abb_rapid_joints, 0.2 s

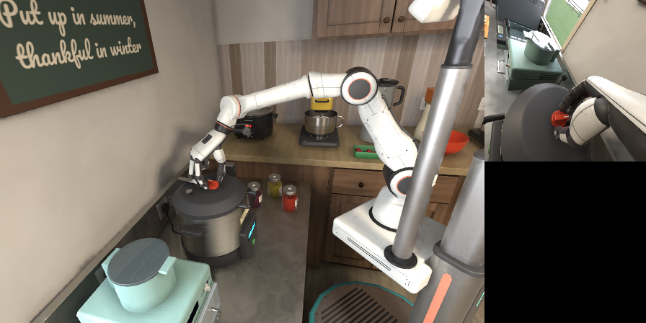R joints -44 25 80 17 61 -77, 463 550 1099, -1 0 -100, 1 100 0, 37, tips 21 33 177, 34 90 178, 9 93 178, -14 57 93, -30 55 84. Torso joints 537. Camera -333 823 1600, 79 -41 -45, -49 -87 -7
MoveAbsJ [-44.3,25.1,80.2,17.0,60.6,-77.0], vmax, fine, tool0;
g_MoveTo 37.1;
Set_thumb [20.7,32.9,176.6];
Set_index [33.8,90.0,178.2];
Set_middle [9.0,92.8,178.0];
Set_ring [-14.1,57.0,92.8];
Set_little [-30.4,55.4,83.7];
Set_torso [537.4];

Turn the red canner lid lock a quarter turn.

MoveAbsJ [-46.8,21.0,86.0,12.3,49.1,-54.9], vmax, fine, tool0;
g_MoveTo 20.0;
Set_thumb [23.8,58.9,170.2];
Set_index [31.6,78.2,174.5];
Set_middle [8.2,81.2,173.3];
Set_ring [-14.1,57.0,88.7];
Set_little [-29.3,55.9,80.3];
